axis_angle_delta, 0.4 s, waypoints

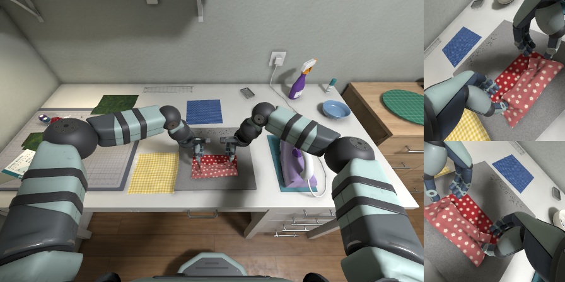R 527 -72 200, -40 16 -90, 91 13 -38, 30, tips 13 18 104, 18 61 105, 3 61 105, -11 62 102. L 522 49 201, -40 -19 -90, -92 11 39, 29, tips 13 -19 105, 18 -60 105, 3 -60 106, -10 -61 103. Base. Head 0 52. Camera 131 0 816, 61 0 -79, 0 -100 0

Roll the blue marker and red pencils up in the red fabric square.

right position: -1.3 -0.2 -0.6; rotation: 0.01 -0.94 -0.34 7.4; gripper: 3.8; thumb: 0.0 -0.5 0.0; index: 0.0 0.4 0.0; middle: 0.0 0.4 0.0; ring: 0.0 0.4 0.0
left position: -1.3 -0.1 -0.6; rotation: 0.13 -0.83 0.54 7.6; gripper: 3.6; thumb: 0.0 0.4 0.0; index: 0.0 -0.4 0.0; middle: 0.0 -0.4 0.0; ring: 0.0 -0.4 0.0
base: 0.0 0.0 0.0
